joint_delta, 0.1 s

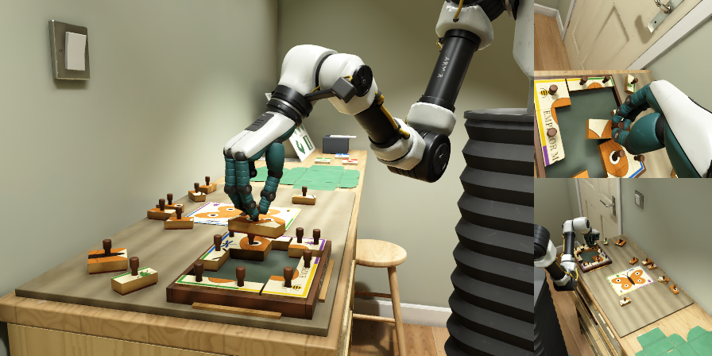R joints 17 7 105 -3 -87 15, 507 -292 111, -1 -1 -100, 96 -27 -1, 3, tips 15 36 124, 24 55 125, 6 53 125, -10 43 56, -22 41 51. Torso joints 436. Base. Camera 970 163 277, -72 -67 -19, -68 73 1

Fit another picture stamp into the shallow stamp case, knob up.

R568490411560537399497t499511497i499494498m500494497r500500500l500500500
